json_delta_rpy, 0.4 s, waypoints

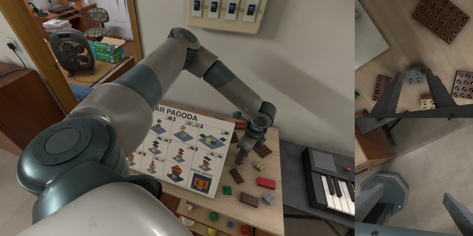R 432 -294 1104, 0 0 -100, 0 -100 0, 128. L 568 213 823, 0 0 -100, 99 15 0, 49. Base. Head 52 45. Camera 105 64 1467, 43 56 -71, 79 -61 0

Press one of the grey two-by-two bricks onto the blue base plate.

{"right": {"position": {"x": 0.0, "y": -0.6, "z": -0.2}}, "left": {"position": {"x": 0.5, "y": 0.0, "z": -1.8}, "rotation": {"roll": -0.1, "pitch": -0.1, "yaw": 0.0}, "grip": 0.07}, "base": {"forward": 0.4, "left": -0.5, "turn_left": 0.0}, "head": {"pan": -0.1, "tilt": 0.0}}
